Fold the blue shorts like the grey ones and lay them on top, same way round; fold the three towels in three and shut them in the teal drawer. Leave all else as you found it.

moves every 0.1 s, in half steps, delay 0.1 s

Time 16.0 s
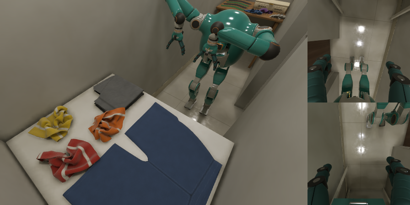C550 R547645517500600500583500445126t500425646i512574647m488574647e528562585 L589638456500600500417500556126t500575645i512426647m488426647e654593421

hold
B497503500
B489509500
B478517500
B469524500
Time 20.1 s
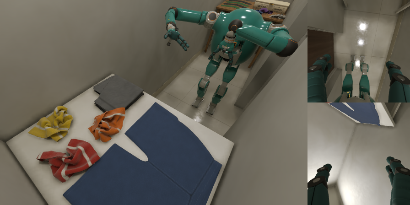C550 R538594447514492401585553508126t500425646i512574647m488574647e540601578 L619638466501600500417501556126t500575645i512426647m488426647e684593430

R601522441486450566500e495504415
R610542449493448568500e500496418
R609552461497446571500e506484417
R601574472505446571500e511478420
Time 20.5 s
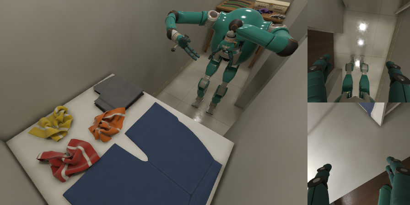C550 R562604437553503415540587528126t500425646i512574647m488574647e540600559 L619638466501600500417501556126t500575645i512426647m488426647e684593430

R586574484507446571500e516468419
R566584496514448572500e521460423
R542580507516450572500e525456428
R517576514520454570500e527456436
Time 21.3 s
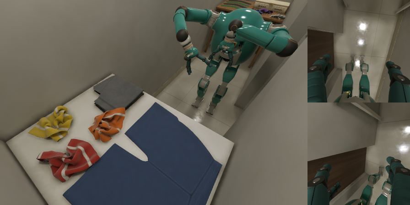C550 R572635442550582471427557537126t500425646i512574647m488574647e552582531 L619638466500600500417501556126t500575645i512426647m488426647e684593430

R441502525524480553500
R441490523523484547500
R448482520521490544500
R454478517517494536500e527466482
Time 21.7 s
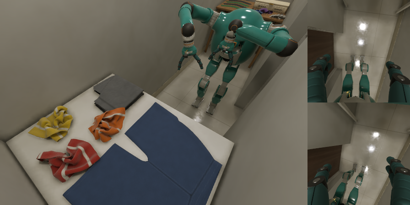C550 R559634447518598491408520534126t500425646i512574647m488574647e558575525 L619638465500600500417500556126t500575645i512426647m488426647e684593431

R461476515514496529500
R470478511511496522500
R480486508507498515500
R491494503504500508500
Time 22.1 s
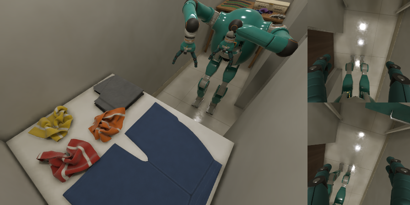C550 R551630450501600499405502532126t500425646i512574647m488574647e562570523 L619638465500600500417500556126t500575645i512426647m488426647e684593430

R497498501
hold
R500500500
hold
B501499500
B503495500
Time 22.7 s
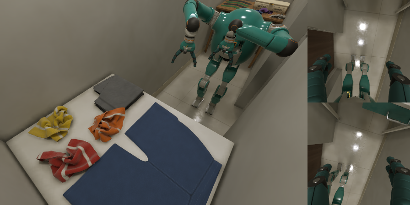C550 R551630450500600500405500533126t500425646i512574647m488574647e562570523 L619638466500600500417500556126t500575645i512426647m488426647e683593430

B507489500
B511483500
B514477500
B517472501
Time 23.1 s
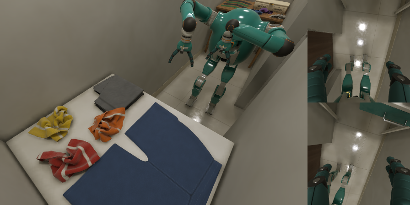C550 R543630450500600500405500533126t500425646i512574647m488574647e554570523 L611638466500600500417500556126t500575645i512426647m488426647e675593431

B520469501
B521467500
B521466500
B520467500
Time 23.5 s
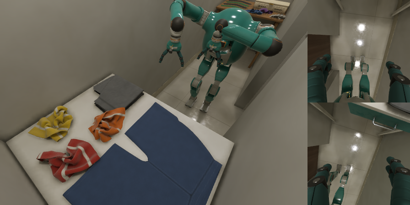C550 R525630451500600500405500532126t500425646i512574647m488574647e537570524 L594638466500600500417500556126t500575645i512426647m488426647e658593431

B519470501
B517474501
B513478500
B510483500
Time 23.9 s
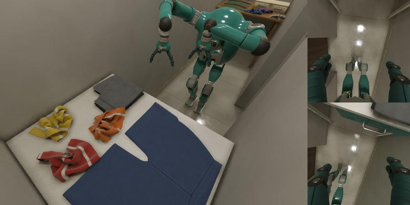C550 R511630451500600500405500532126t500425646i512574647m488574647e523570524 L579638467501600500417501556126t500575645i512426647m488426647e644593432

B506490500
B503496500
B505498502
R503498499 B512496505
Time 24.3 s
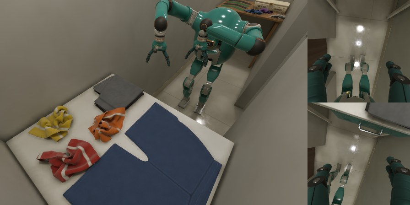C550 R508629451500600500405500532126t500425646i512574647m488574647e519570523 L576638466500600500417500556126t500575645i512426647m488426647e641593432

B521492509
B529487512
B537484515
B543482517
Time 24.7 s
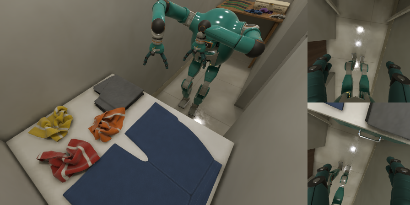C550 R501629439500600500404500529126t500425646i512574647m488574647e510570512 L569638457500600500415500553126t500575645i512426647m488426647e635593424

B549480520
B554478522
B558476523
B561475524
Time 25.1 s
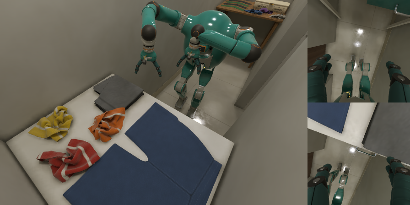C550 R488629416500600500403500522126t500425646i512574647m488574647e492570489 L554638438500600500412500547126t500575645i512426647m488426647e622593410

B562475525
B563475526
B563475526
B561476525
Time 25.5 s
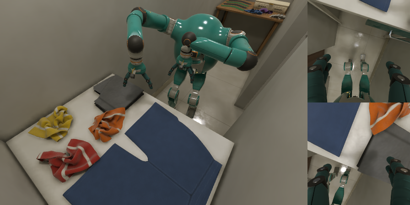C550 R475630387500600500401500515126t500425646i512574647m488574647e473570460 L539638414500600500408500540126t500575645i512426647m488426647e609593392

B558477524
B555478522
B549479520
B544481518
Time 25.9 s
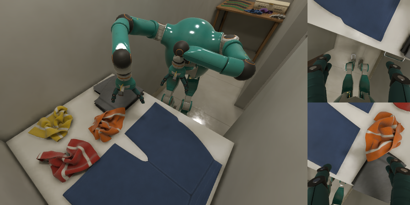C550 R466630360500600500400500508126t500425646i512574647m488574647e459570434 L528638392500600500406500533126t500575645i512426647m488426647e599593375

B538485515
B530488512
B523491510
B515494507
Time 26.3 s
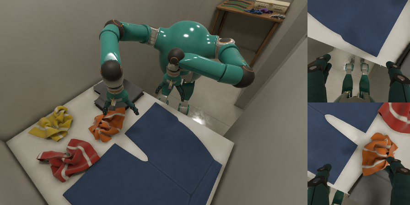C550 R461630345500600501400500504126t500425646i512574647m488574647e451570418 L522638379501600500404500530126t500575645i512426647m488426647e594593365

B506497503
hold
hold
hold
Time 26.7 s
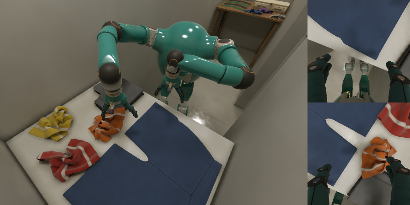C550 R461629344500600500400500503126t500425646i512574647m488574647e450570416 L521638379500600500404500529126t500575645i512426647m488426647e593593364

hold
hold
hold
hold
hold
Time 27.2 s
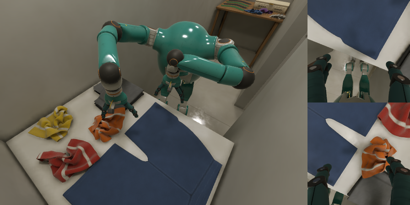C550 R461629344500600500400500503126t500425646i512574647m488574647e450570416 L521638378500600500404500529126t500575645i512426647m488426647e593593364

R512506511500504500500t500502500i500498500m500498500 L509502487500504500500t500497500i500503500m500503500
R525510520500510500500t500511500i500489500m500489500 L518502474500508500500t500489500i500511500m500511500
R532512524500512500500t500512500i500488500m500488500 L521504469500510500500t500488500i500512500m500512500
R534514525500514500500t500510500i500489500m500489500 L523504467500510500500t500490500i500511500m500511500
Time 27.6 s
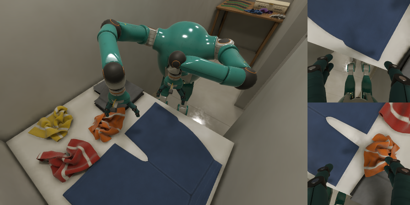C550 R465631347500600500400500509113t500434646i512564647m488564647e449568418 L524638374500600500406500534113t500566646i512436647m488436647e597594363

R534514528498514499500t500508499i500490499m500490499 L525504464500510500500t500492500i500511500m500511500
R536514529498514499500t500506500i500489500m500489500 L526504462500512500500t500494500i500511500m500511500
R537514530501516498500t500506500i500489500m500489500 L527504460500512500500t500494500i500511500m500511500
R539516532501516498500t500506500i500488500m500488500 L528504459500512500500t500494500i500511500m500511500
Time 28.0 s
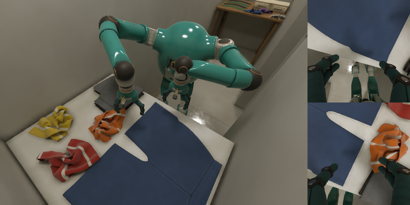C550 R473635354500600500402500521092t500443646i512552647m488552647e447566421 L530639365500600500409500542092t500557646i512449647m488449647e604595363

R539516532500516500500t500507500i500489500m500489500 L528504459500512500500t500493500i500511500m500511500
R541516533500518500500t500508500i500488500m500488500e504484508 L528506459500514500500t500492500i500511500m500511500
R542516534499518497500t500509500i500490500m500490500e505484506 L529506457498514499500t500492500i500511500m500511500
R542518534499516497500t500509500i500495500m500495500 L530504455498512499500t500491500i500505500m500505500
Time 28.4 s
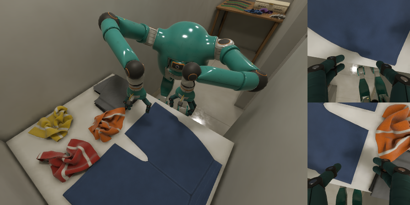C550 R482638361500600500406500534070t500452646i512538647m488538647e447562423 L537640356500600500414500551070t500548646i512461647m488461647e610596363

R542518534500516500500t500509500i500496500m500496500 L529504457500512500500t500491500i500504500m500504500
R542516534500516500500t500509500 L529506457499514502500t500491500
R542516534501518498500t500502500i500497500m500497500 L529506457499514502500t500499499i500503499m500503499
R541518533501518498500t500511498i500490498m500490498 L529504457500514500500t500490498i500510498m500510498
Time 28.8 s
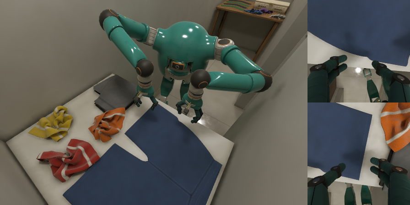C550 R491642369500600500411500546057t500461646i512535647m488535647e448560424 L543641347500600500420500560057t500539646i512465647m488465647e615597364

R539516532500516500500t500503499i500498499m500498499 L527504458500512500500t500497499i500502499m500502499
R539516532500514500500t500513498i500493499m500493499e518484498 L528504459500512500500t500487498i500508499m500508499
R539516532501514498500t500498501i500505501m500505501 L527504460500512500500t500501501i500495501m500495501
R539514532501516498500 L526504462498512499500
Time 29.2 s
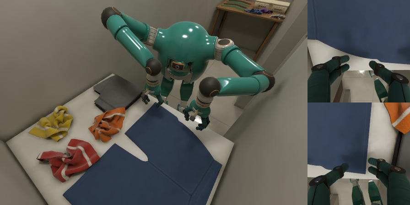C550 R500646376500600500417500556043t500470645i512529646m488529646e452558423 L550642337500600501426499567043t500531644i512471646m488471646e618598364

R536514529498516499500 L525504464498512499500
R532514527498514499500t500498500e510500492 L524504465500510500500
R532512524501512498500e505510489 L521504469500508500500
R529512522501510498500e507508490 L519502472499508502500
